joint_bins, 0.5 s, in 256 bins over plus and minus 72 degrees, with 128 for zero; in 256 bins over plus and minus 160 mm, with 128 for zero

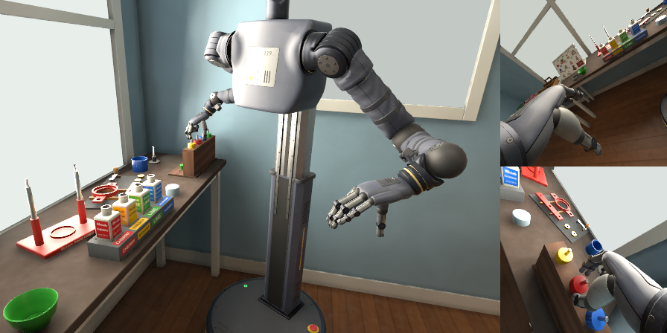R joints -66 -2 72 94 98 -56 -66, -97 -567 949, 0 0 -100, 88 -48 0, 44, tips 15 17 124, 24 76 126, 6 77 125, -10 40 66, -22 39 59. L joints -36 33 46 109 96 -81 -72, 290 431 1015, 18 -19 -96, -65 72 -26, 96, tips 15 12 123, 21 -106 124, 4 -106 125, -13 -107 122, -28 -104 102. Torso joints 872. Base. Camera 920 651 1362, -72 -61 -33, -66 75 4

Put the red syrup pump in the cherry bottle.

128 128 127 127 128 129 127 107 128 126 129 129 128 129 128 126 129 128 128 129 128 128 129 128 128 128 128 128 128 128 255 128 128 128 128 128 128 128 128 128 128 128 128 128 128 128 127 128 128 128
